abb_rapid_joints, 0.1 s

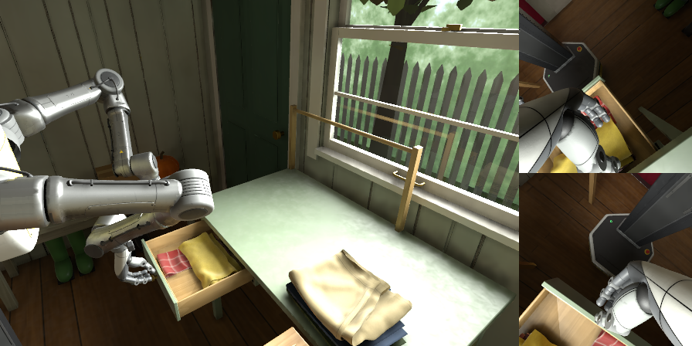R joints 78 23 -125 134 36 -69 -38, 364 -44 823, 71 2 -71, -71 -2 -71, 9, tips 17 39 134, 25 64 136, 7 64 135, -11 63 131. L joints 92 50 -126 129 52 -48 -70, 531 175 900, 71 -3 -71, 71 -3 71, 59, tips 12 -13 134, 25 -88 135, 7 -89 136, -11 -89 131. Torso joints 796. Base. Camera 263 -901 1598, 48 75 -46, 83 -55 -2
T_ROB_R: MoveAbsJ [77.9,23.1,-124.7,133.5,35.7,-69.0,-37.8], vmax, fine, tool0;
T_ROB_R: g_MoveTo 8.9;
T_ROB_R: Set_thumb [16.6,38.8,134.2];
T_ROB_R: Set_index [25.1,63.9,135.8];
T_ROB_R: Set_middle [6.8,64.0,135.5];
T_ROB_R: Set_ring [-11.4,62.9,131.0];
T_ROB_L: MoveAbsJ [92.3,49.8,-126.3,129.4,51.8,-47.7,-70.3], vmax, fine, tool0;
T_ROB_L: g_MoveTo 58.8;
T_ROB_L: Set_thumb [12.5,-13.4,134.1];
T_ROB_L: Set_index [25.1,-88.1,135.4];
T_ROB_L: Set_middle [6.6,-88.6,135.5];
T_ROB_L: Set_ring [-11.3,-88.9,131.5];
Set_torso [796.2];
Set_base [0.0,0.0,0.0];

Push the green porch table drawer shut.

T_ROB_R: MoveAbsJ [74.8,21.0,-126.7,130.4,31.9,-70.5,-36.6], vmax, fine, tool0;
T_ROB_R: g_MoveTo 0.0;
T_ROB_R: Set_thumb [17.6,52.8,130.2];
T_ROB_R: Set_index [24.1,55.9,132.8];
T_ROB_R: Set_middle [6.8,60.0,133.5];
T_ROB_R: Set_ring [-11.5,62.4,131.0];
T_ROB_L: MoveAbsJ [92.2,49.7,-126.3,129.2,51.8,-47.7,-70.2], vmax, fine, tool0;
T_ROB_L: g_MoveTo 58.9;
T_ROB_L: Set_thumb [12.1,-13.5,134.1];
T_ROB_L: Set_index [25.1,-88.3,135.4];
T_ROB_L: Set_middle [6.5,-88.8,135.6];
T_ROB_L: Set_ring [-11.3,-89.1,131.5];
Set_torso [797.7];
